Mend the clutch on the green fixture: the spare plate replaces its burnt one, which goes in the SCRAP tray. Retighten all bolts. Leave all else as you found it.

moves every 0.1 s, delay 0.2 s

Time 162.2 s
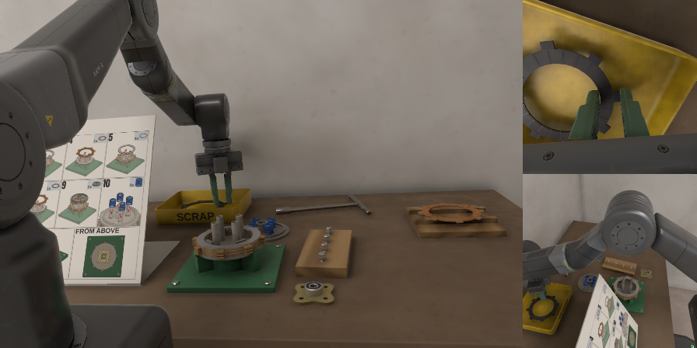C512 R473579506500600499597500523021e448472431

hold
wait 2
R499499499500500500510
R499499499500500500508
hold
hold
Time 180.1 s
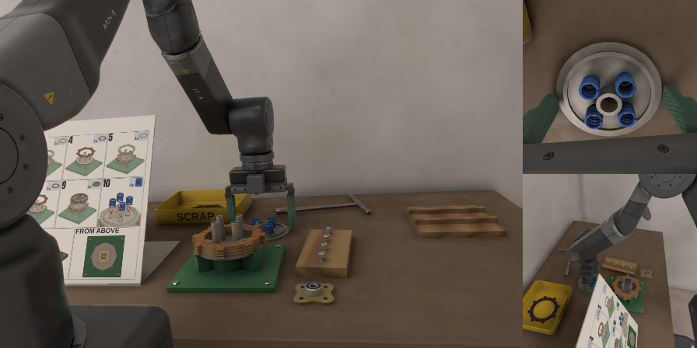C512 R497580460500600500599500485110e464449413

hold
hold
R500499499
hold
hold
hold
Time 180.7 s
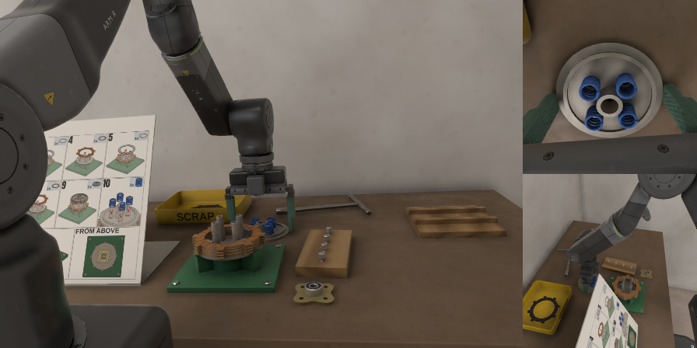C512 R497580461500600500599500485110e464449413

hold
hold
R499495499
R499492499500500500490
R499493499
hold
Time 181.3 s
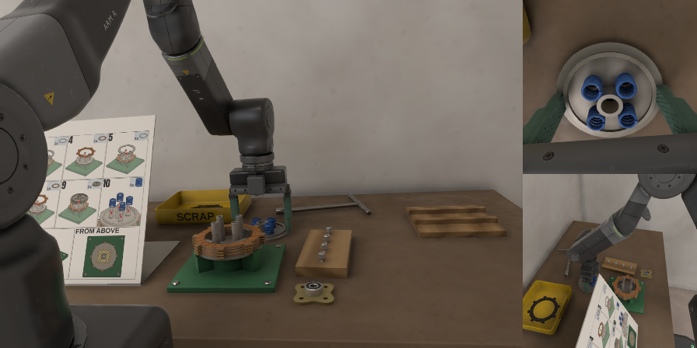C512 R497579460500600500599500485095e464448413

R500498500
hold
hold
hold
R498494496
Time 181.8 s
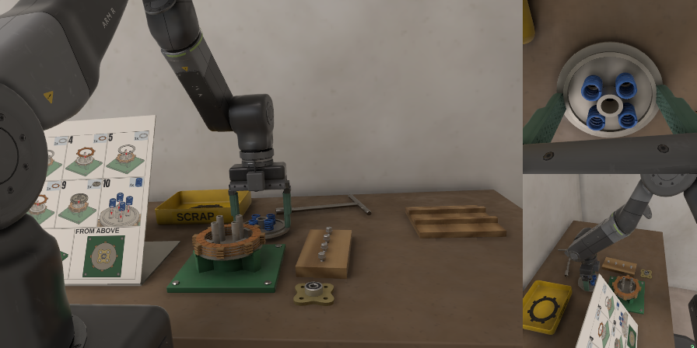C512 R497578461500600500599500485095e464447413

R496487492
R494476485
R492468480
R491463476
R489462473
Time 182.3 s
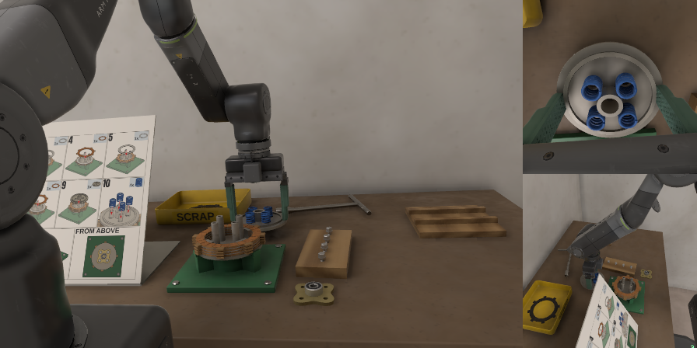C512 R495569455500600500599500485095e461439406

R487467468
R486475463
R484485459
R483493457
R483499458
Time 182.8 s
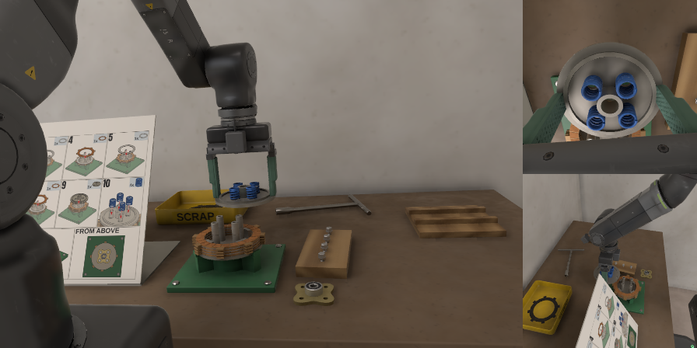C512 R489554436500600500599500485095e456424388

R485502461
R490504473
R494506485
R497504494
R499501498500500499500
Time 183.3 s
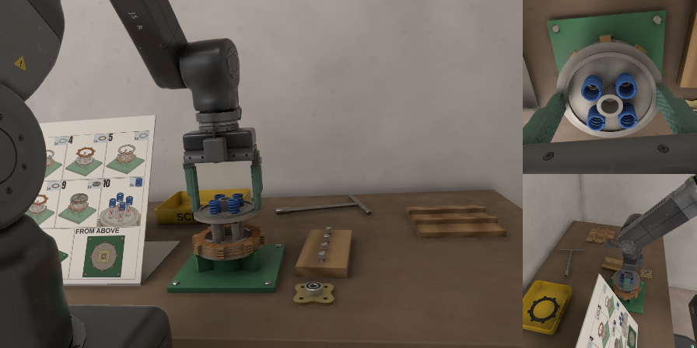C512 R483556420500600500599500485095e453419381

hold
hold
R500501499500503500500
R501503499500505500500
R500505500
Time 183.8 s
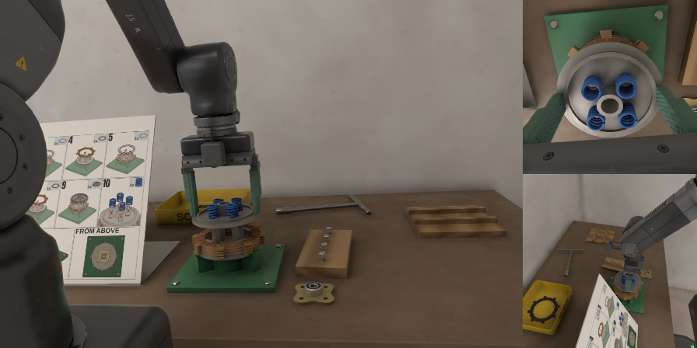C512 R483557419500600500599500483095e453419382

R500507500
R500511499
R500510499
R500505499
hold
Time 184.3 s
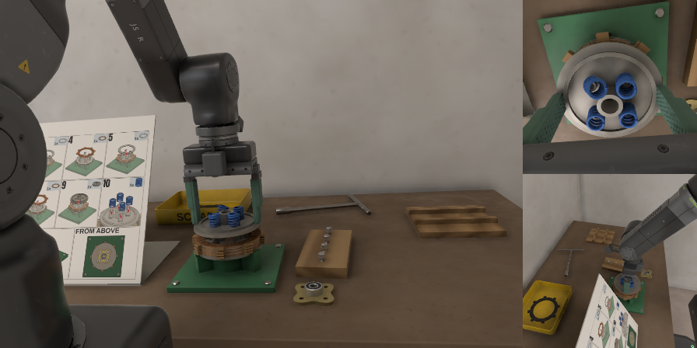C512 R483562419500600500598500480095e454422386

hold
R499499499
R499500499
R499501499
R500502499
hold
